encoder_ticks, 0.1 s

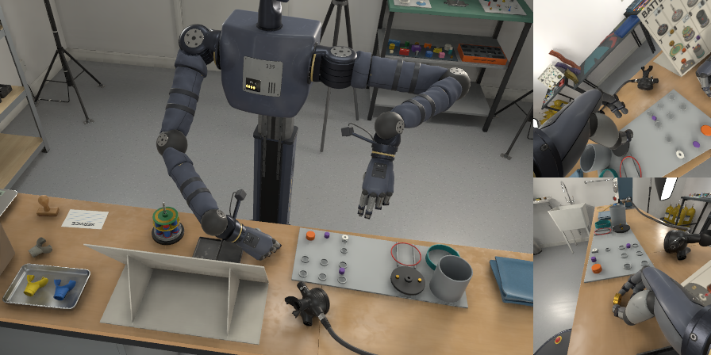R joints 50 3 -68 55 100 -63 -26, 452 135 19, -61 23 -76, 35 94 0, 10, tips 15 29 124, 15 64 125, 7 45 65, -10 42 58, -21 41 53. L joints 88 93 -88 128 67 -60 41, 440 380 234, 0 0 -100, -100 0 0, 31, tips 15 -24 125, 24 -70 126, 6 -70 125, -10 -40 66, -21 -39 59. Torso joints 829. Base. Camera 1375 335 1112, -73 -18 -66, -26 96 3
2613,2086,1276,2676,3180,1335,1754,10,15,29,124,15,64,125,7,45,65,-10,42,58,-21,41,53,3047,3112,1047,3509,2806,1364,2515,31,15,-24,125,24,-70,126,6,-70,125,-10,-40,66,-21,-39,59,829,0,0,2048

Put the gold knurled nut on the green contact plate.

2613,2076,1281,2650,3189,1324,1743,0,16,36,122,16,58,124,7,45,65,-11,42,58,-21,41,53,3047,3112,1047,3509,2806,1364,2515,30,15,-24,125,24,-70,126,6,-70,125,-10,-41,67,-21,-39,59,829,0,0,2048
